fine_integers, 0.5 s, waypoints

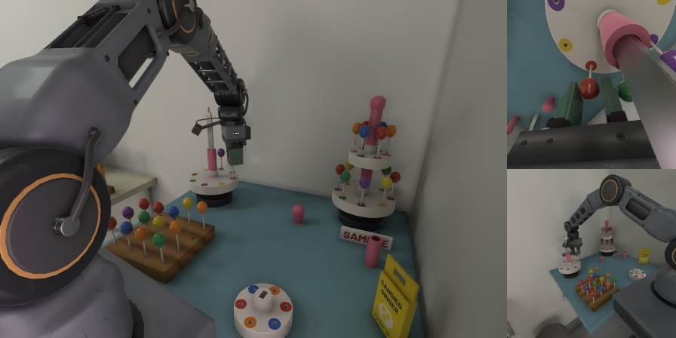R 593 180 139, 2 -3 -100, 66 75 -1, 29. Base. Camera 20 -264 385, 78 52 -36, 55 -84 -1
59290,17997,13913,11030,29121,-375,2914,0,0,0

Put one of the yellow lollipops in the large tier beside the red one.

59212,17956,16030,11155,29076,-379,3133,1,0,1
